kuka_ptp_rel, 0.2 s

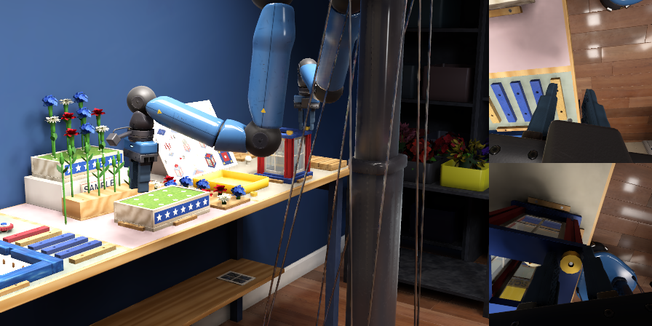R joints 49 30 75 0 -105 -161, 426 -617 1037, 0 0 -100, -93 -37 0, 31. L joints 26 -2 115 0 -109 -135, 388 365 1009, 5 3 -100, -94 33 -4, 33. Torso joints 845. Base. Camera -768 1613 1425, 54 -82 -21, -83 -55 0

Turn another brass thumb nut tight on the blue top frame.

R: PTP_REL {A1 -0.01, A2 0.07, A3 -0.08, A4 0.01, A5 -0.20, A6 -1.81}
R: GRIP(0.2)
